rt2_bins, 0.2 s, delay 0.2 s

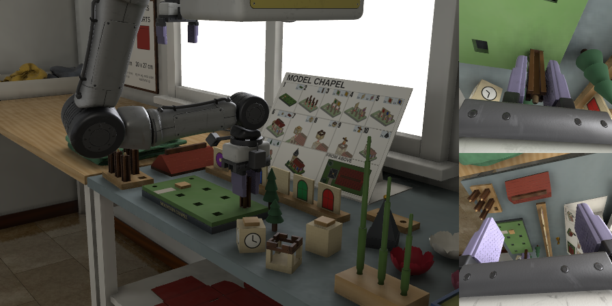R 640 -200 358, 0 0 -100, 0 -100 0, 94. L 120 -38 69, 0 0 -100, -1 -100 0, 24. Base. Camera -781 705 459, 76 -59 -26, -61 -79 1

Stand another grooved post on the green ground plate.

0 128 128 128 128 128 128 0 128 128 137 128 128 128 172 128 128 128
